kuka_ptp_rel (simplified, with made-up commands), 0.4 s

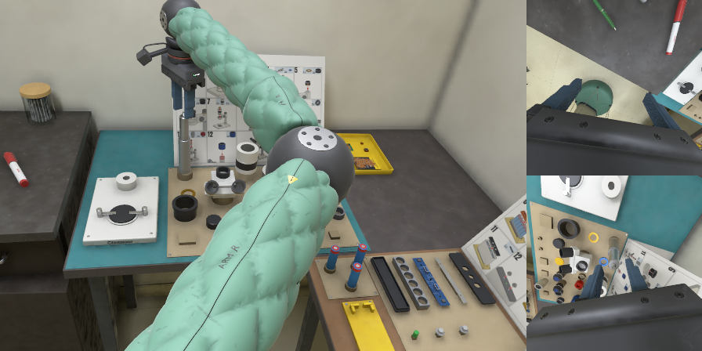R joints 96 26 -89 62 93 -95 -97, 1004 -178 198, 0 0 -100, 72 69 0, 40. L joints 90 53 -71 117 -82 106 -85, 671 239 254, 0 0 -100, 50 -87 0, 110. Torso joints 562. Camera 117 -381 680, 81 0 -59, 7 -99 10

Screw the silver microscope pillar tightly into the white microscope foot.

R: PTP_REL {A1 -1.63, A2 0.44, A3 -1.14, A4 1.02, A5 -0.42, A6 2.35, A7 0.45}
L: PTP_REL {A1 -0.12, A2 0.08, A3 -0.04, A4 0.10, A5 -0.11, A6 -0.12, A7 -0.01}
SET_torso({t1 1.8})
